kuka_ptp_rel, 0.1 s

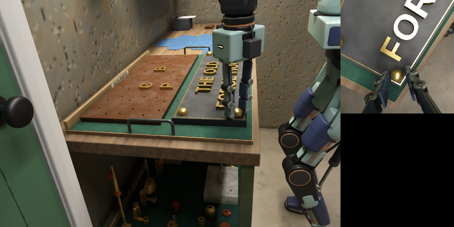R joints -49 48 13 84 -13 49 -68, 340 483 905, 0 0 -100, -71 -71 0, 31. Torso joints 397. Base. Camera 318 1087 1202, 26 -85 -46, -96 -25 -9

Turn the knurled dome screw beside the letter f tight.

PTP_REL {A1 1.71, A2 0.50, A3 2.51, A4 -0.18, A5 -2.22, A6 0.30, A7 -9.49}
